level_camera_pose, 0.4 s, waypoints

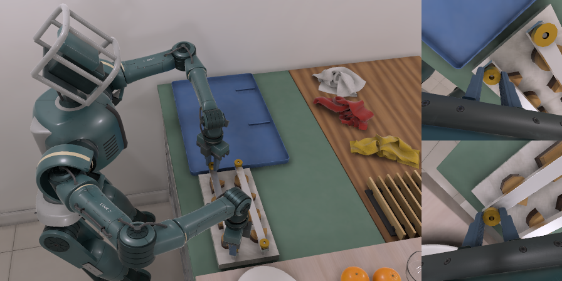R 75 1153 780, 0 100 -1, 24 0 97, 27. L 11 1151 1118, -1 100 0, 72 1 -69, 27. Base. Camera 1239, 0 68 73, 100 0 0
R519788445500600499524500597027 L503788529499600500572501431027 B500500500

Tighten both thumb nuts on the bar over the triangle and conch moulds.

R519788445500600499590500544016 L503788530499600499488499401016
